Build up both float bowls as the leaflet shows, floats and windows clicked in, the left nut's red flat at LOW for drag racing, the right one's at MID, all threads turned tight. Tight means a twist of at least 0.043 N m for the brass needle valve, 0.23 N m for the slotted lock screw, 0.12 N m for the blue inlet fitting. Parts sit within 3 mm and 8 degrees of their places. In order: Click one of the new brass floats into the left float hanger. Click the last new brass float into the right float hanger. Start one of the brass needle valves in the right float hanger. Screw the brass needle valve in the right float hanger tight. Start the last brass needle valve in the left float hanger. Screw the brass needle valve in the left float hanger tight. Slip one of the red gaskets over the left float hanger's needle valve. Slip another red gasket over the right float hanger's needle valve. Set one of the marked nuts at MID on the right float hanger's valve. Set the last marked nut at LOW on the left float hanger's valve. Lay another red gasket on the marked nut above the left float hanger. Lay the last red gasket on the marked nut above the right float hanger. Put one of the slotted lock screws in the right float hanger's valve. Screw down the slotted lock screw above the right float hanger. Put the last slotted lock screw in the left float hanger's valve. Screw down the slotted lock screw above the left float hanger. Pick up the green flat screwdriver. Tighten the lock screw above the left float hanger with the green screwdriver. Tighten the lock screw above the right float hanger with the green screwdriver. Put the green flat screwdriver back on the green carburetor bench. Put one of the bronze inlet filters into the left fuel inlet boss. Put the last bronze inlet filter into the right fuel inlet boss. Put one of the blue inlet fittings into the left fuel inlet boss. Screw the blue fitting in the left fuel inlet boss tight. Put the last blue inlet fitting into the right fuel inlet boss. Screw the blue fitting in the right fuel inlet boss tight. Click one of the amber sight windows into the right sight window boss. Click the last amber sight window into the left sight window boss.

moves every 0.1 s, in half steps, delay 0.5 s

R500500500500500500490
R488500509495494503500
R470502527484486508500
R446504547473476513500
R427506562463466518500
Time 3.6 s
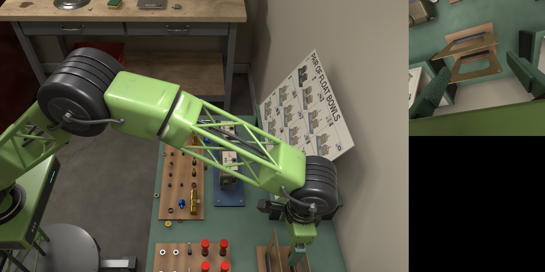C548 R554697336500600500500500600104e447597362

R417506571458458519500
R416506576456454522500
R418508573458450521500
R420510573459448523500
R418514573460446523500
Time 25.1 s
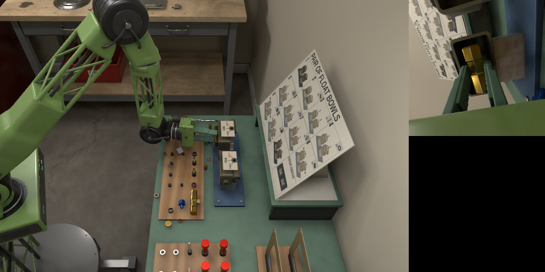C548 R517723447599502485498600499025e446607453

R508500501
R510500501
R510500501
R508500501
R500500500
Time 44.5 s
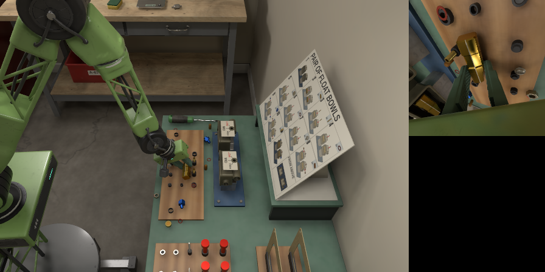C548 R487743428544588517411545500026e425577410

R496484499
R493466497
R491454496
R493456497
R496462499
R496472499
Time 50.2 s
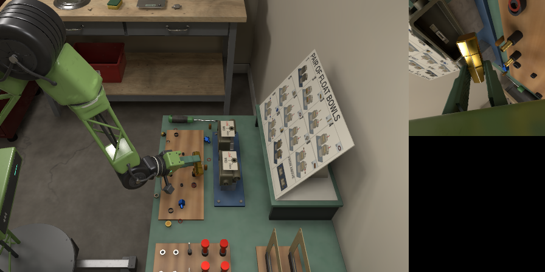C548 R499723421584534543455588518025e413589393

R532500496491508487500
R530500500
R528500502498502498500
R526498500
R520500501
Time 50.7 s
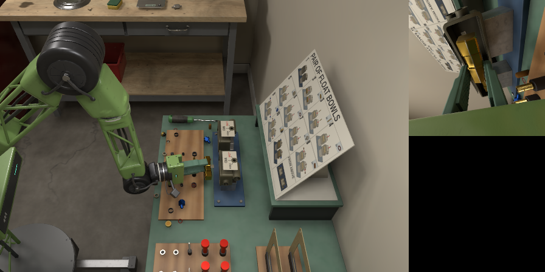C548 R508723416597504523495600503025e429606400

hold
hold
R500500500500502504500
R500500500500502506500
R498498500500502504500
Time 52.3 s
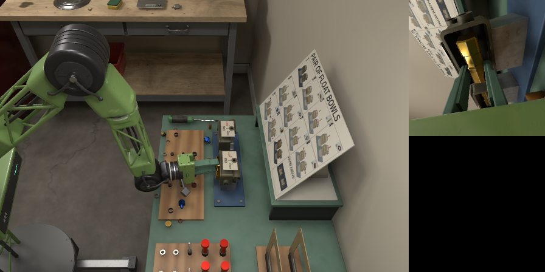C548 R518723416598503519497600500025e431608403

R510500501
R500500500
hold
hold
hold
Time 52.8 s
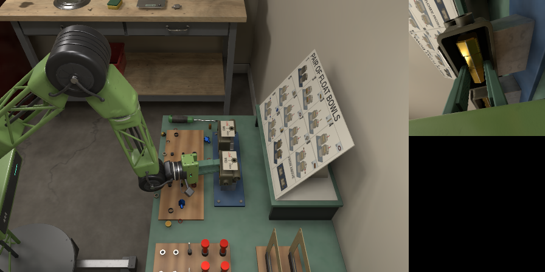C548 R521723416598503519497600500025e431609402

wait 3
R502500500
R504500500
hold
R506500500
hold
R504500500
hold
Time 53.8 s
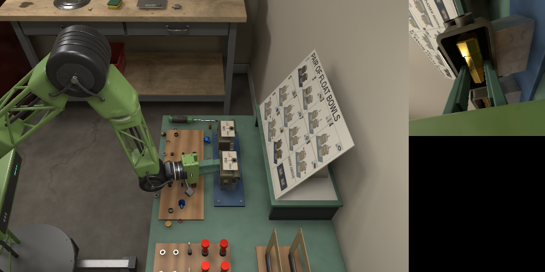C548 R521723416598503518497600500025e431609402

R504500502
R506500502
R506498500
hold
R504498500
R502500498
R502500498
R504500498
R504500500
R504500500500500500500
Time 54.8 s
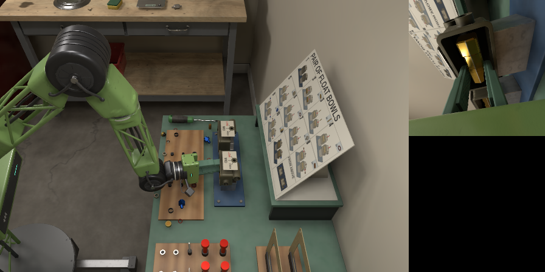C548 R521723416598503519497600500025e431609402

hold
R506500500
R506500500500500500500
R506500502
hold
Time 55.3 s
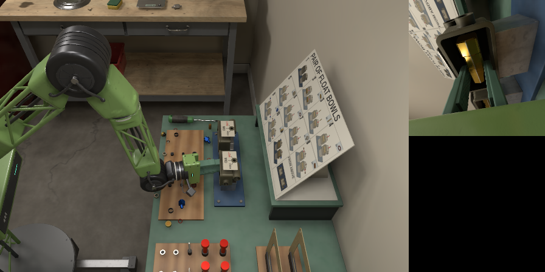C548 R522723416598503519497600500025e432609402

R504500500500500500500
R504500500500500498500
R500500500500500500500
hold
hold
hold
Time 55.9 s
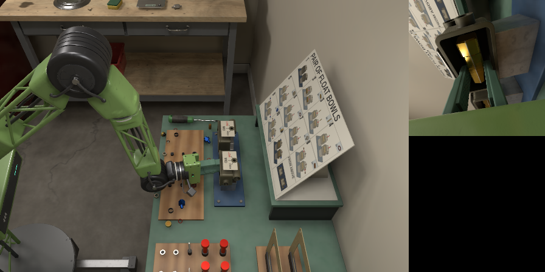C548 R522723416598502519498600500025e432609402

hold
R506500500
R510500499
R514500501
R516500501
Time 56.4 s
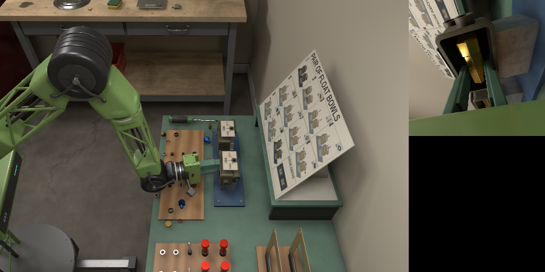C548 R522723416598502519498600500025e432610402

R516500501
hold
hold
R512500499
R508500499
R502500500
R496500500
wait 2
R500500500
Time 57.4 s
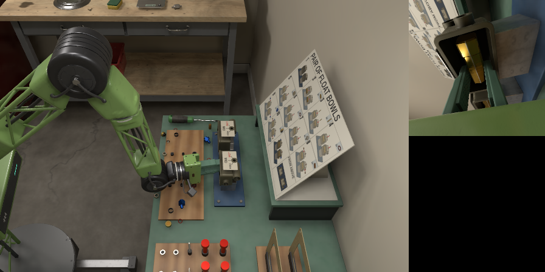C548 R522723416598502519498600500025e432610402

R502500500500500500510
R502500500500500500506
hold
hold
hold
hold
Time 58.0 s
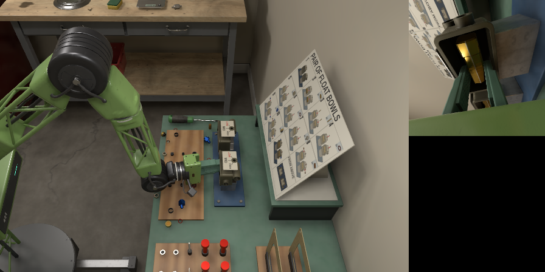C548 R522723416598502519498600500025e432610402

R474498496498500502500
R449500493494500506485
R446500497481500521500
R452506501466498538500
R462504502461496543500
R476508504463494544500
R480508505465492544500
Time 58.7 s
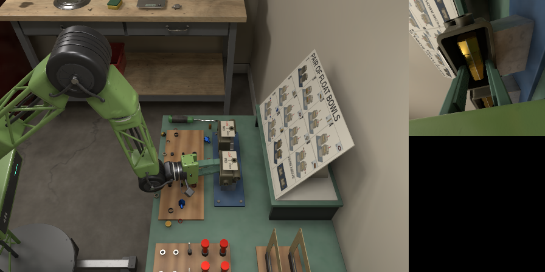C548 R518723416598504519497600499031e431609402

R478502503465488542500
R480506505467486542500
R480506505471486544500
R478506505473484546500
R478504503475482546500
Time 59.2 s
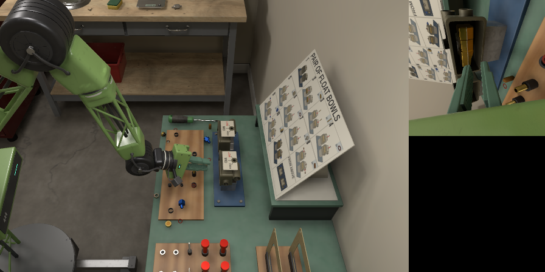C548 R508725416589542515464588468016e414591403

R478506503477480546500
R478504503479478545500
R478504505481476547500
R476504508485476549500
R478508505489478549500
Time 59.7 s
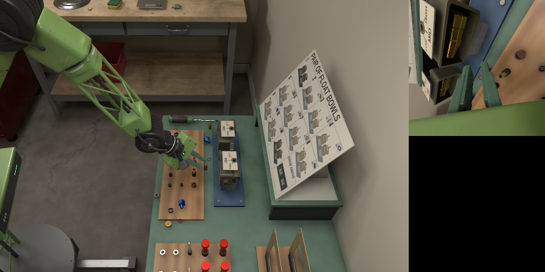C548 R502726418563577509442554440016e401580405

R478516503491478547500
R484526503494482538500
R492532503497490520500
R498530500499498508500
hold
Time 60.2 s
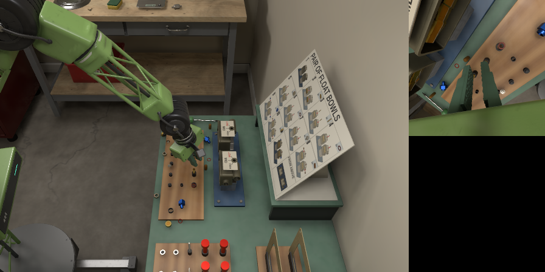C548 R496727419523597502442515420016e402581407

R500504500500500500500
hold
hold
R500518500
R498532500
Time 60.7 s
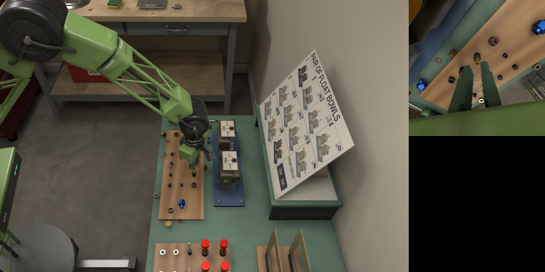C548 R493733419499600500449499414016e411589408

R500534500
R500526500
R500514500
R500504500
hold
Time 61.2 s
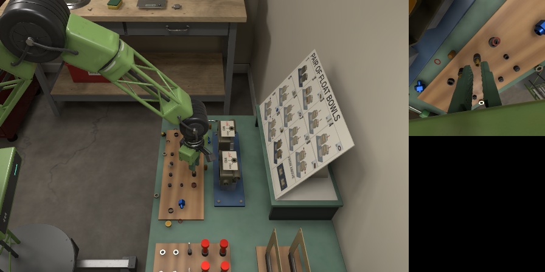C548 R493736419500600500450500414016e412590409

R500500500500500500484
hold
hold
hold
hold
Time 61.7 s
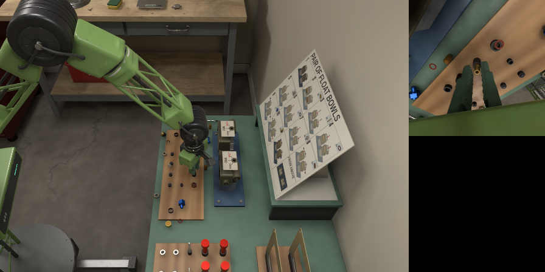C548 R493741419500600500450500414016e415592409

hold
hold
hold
R502472500
R506442498500498500500
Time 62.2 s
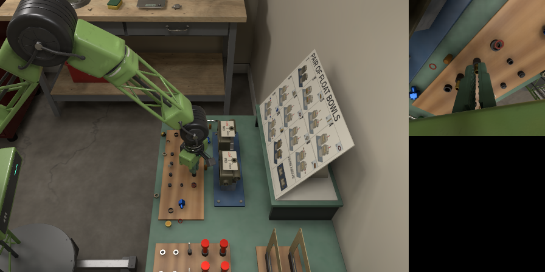C548 R493741419500600500450500414008e415592409

R522414493500492500500
R543402489500486500500
R559398486500482500500
R571406483500482500500
R587424482500482500500
R595444482500482500500
R589470484500484500500
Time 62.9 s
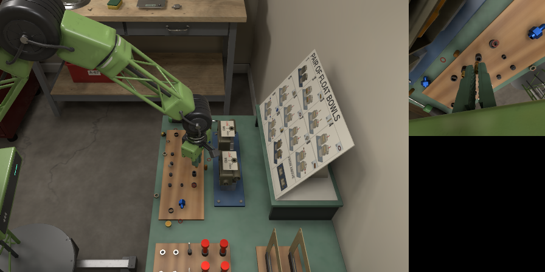C548 R497726418500600500453500412008e410588408

R573490487500488500500
R544514493
R518530497
R504522500
hold
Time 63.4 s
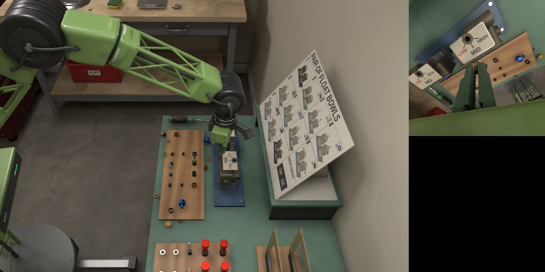C548 R519704414499600500469500405008e414590404

hold
hold
R500502500500498500500
R500506500498498498500
R498510502
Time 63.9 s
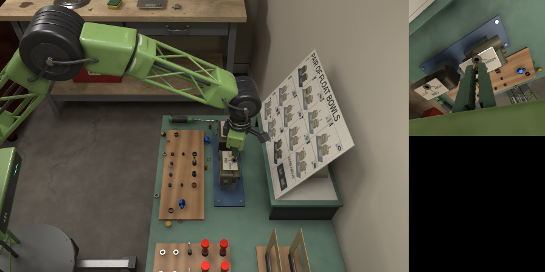C548 R527708412500600500473500404008e422598404

R498512502498500498500
R500512500
R502510500
R502510500
R500512500
R500512500
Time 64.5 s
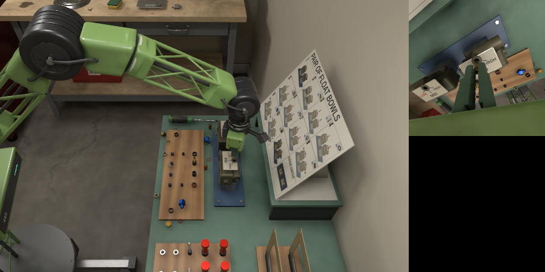C548 R526709413500600499474499404008e421598404

R500510500
R500510500
R500512500
R500512500
R498510500
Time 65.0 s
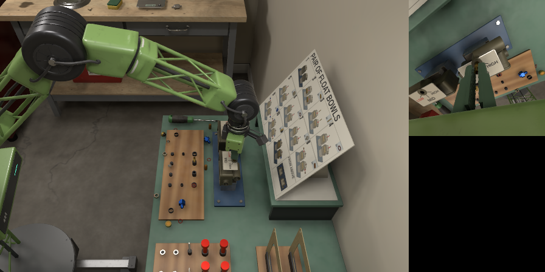C548 R527712413501600498474499404008e422599404

R500500500500500500500
hold
hold
hold
hold
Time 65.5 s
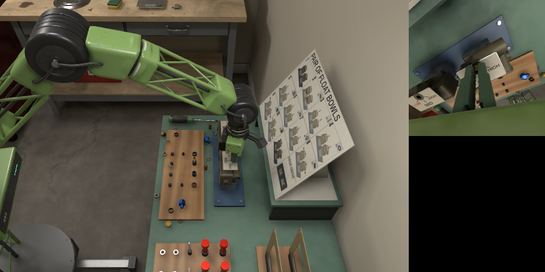C548 R527715412501600498474498404008e423600404

hold
R500498502500534500500
R500498502500568498500
R500498502500578498500
R500498500502578498500
R500498500502578498500
R500498500500578500500
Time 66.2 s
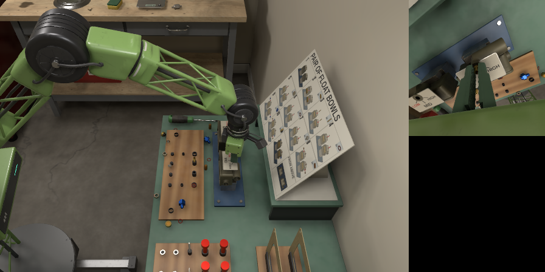C548 R527716413501600498474498404008e423600404

R500498502500578500500
R500498502500578498500
R500498502500578498500
R500498502502578498500
R500498502502578498500
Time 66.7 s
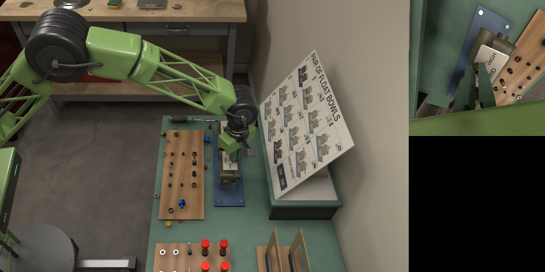C548 R527716413501600498417500444008e423600404

R500498500500578498500
R500498500500578498500
R500496502502578498500
R500496502502578498500
R500496502500578498500
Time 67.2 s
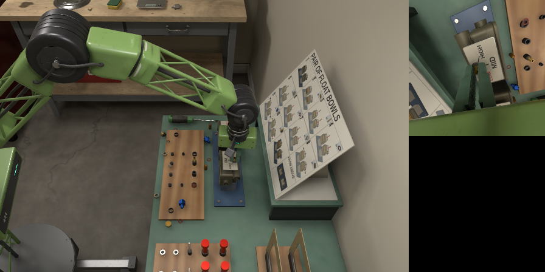C548 R527716413500600498401501517008e424600404

R500496500500578498500
R500496502500578498500
R500496502500578498500
R500496502502578498500
R500496502502578498500
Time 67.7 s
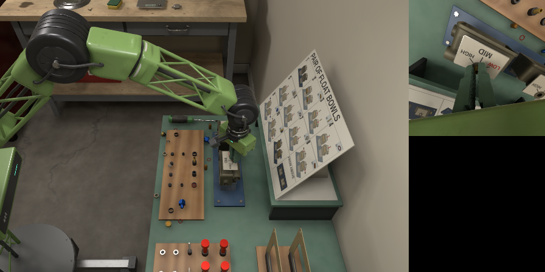C548 R527716413500600498440502580008e424600404

R500496500500578498500
R500496500500578498500
R500496502500578498500
R500496502500578498500
R500496502500578498500
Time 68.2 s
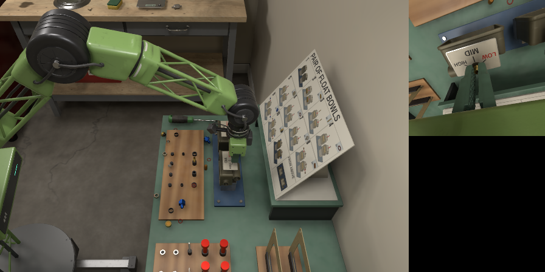C548 R527716413500600499512501599008e424600404

R500496502500578498500
R500496502500578498500
R500496502502578498500
R500496502502578498500
R500496502500578498500
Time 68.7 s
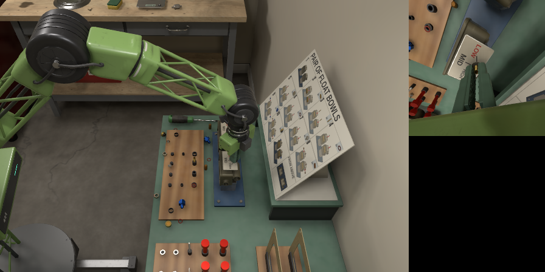C548 R527716413500600498577501564008e424600404

R500496502500578498500
R500496502502578498500
R500496502502578498500
R500496502500578498500
R500496502500578498500
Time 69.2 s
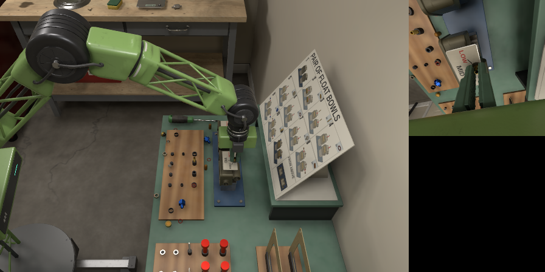C548 R527716413500600498600499493008e424600404

R500496502500578498500
R500496502500568498500
R500496502500538498500
hold
hold
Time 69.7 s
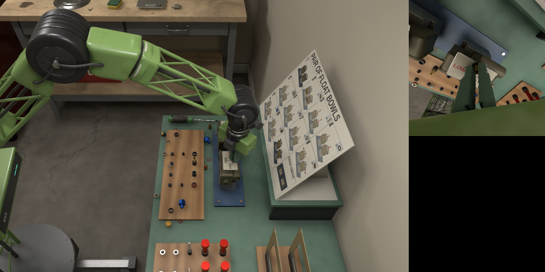C548 R527716413500600498568498426008e424600404

R500500500500500500500
hold
hold
hold
hold
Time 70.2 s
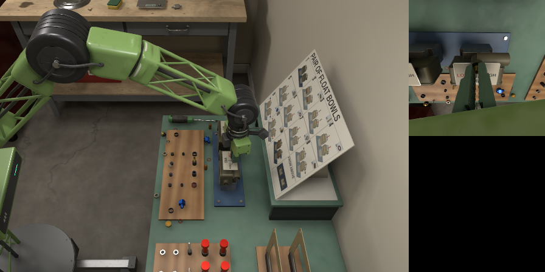C548 R527716413500600498527498404008e424600404

R500500500500500500510
R500500500500500500508
hold
hold
R500500500500492500500
R500498502504478500500
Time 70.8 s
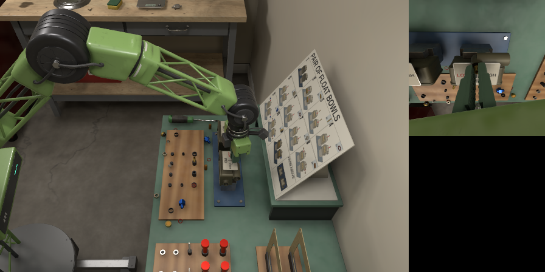C548 R527716413500600498526498404008e424600404

R500498502504460502500
R500498500502438502500
R500500502500424500500
R500500500500422498500
R500500500500422500500
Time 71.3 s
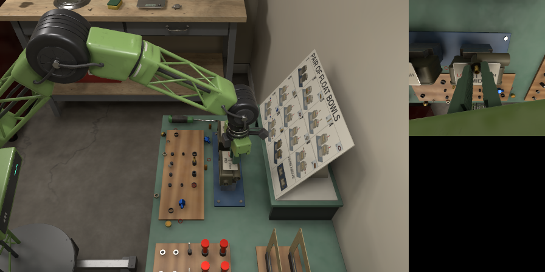C548 R527716413500600498529498404016e424600404

R500500500500420500500
R500500500500420500500
R500498500500422500500
R500500500500422500500
R500500500500422500500
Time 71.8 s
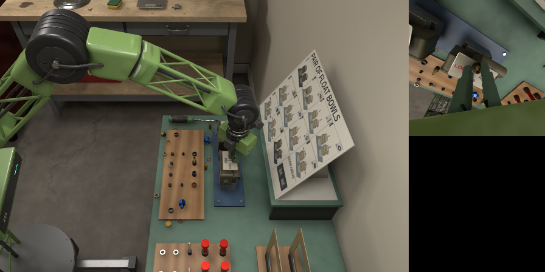C548 R527715413500600500577500437016e424600404

R500500500500420500500
R500502500500420500500
R500500500500422500500
R500500500500422500500
R500500500500420500500
